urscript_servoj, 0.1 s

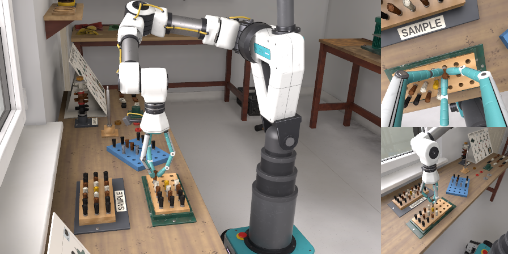R joints 110 14 -114 100 -82 68 41, 455 63 73, 0 0 -100, -75 -66 0, 8, tips 0 -9 198, 9 5 199, -9 5 199. Torso joints 245. Base. Camera 690 1234 700, -26 -89 -37, -96 27 2
servoj([1.9130, 0.2462, -1.9881, 1.7427, -1.4330, 1.1837, 0.7119])
rq_move(244)
set_thumb([0.000, -0.009, 0.198])
set_index([0.009, 0.005, 0.199])
set_middle([-0.009, 0.005, 0.199])
set_torso([0.245])
set_base([0.000, 0.000, 0.0000])

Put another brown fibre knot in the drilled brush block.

servoj([1.9064, 0.2455, -1.9925, 1.7412, -1.4400, 1.1787, 0.7129])
rq_move(255)
set_thumb([0.000, 0.000, 0.195])
set_index([-0.007, -0.002, 0.192])
set_middle([0.008, -0.003, 0.192])
set_base([0.000, 0.000, -0.0001])
